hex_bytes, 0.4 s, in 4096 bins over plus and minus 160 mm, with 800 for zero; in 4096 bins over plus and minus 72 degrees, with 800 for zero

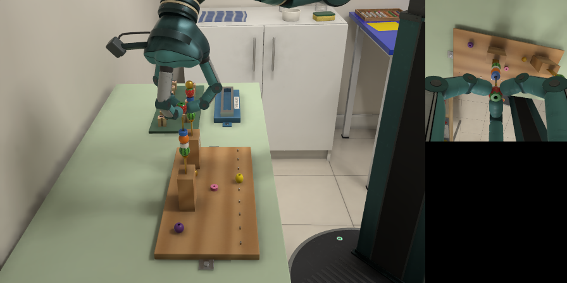R -59 304 631, 0 100 0, 36 0 93, 13, tips 0 -15 135, 13 7 136, -13 7 135. Base. Camera 504, -1 49 87, 100 3 0

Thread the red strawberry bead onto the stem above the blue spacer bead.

8017FE873800800800FFF8008008007FD7F1801800800800800800800
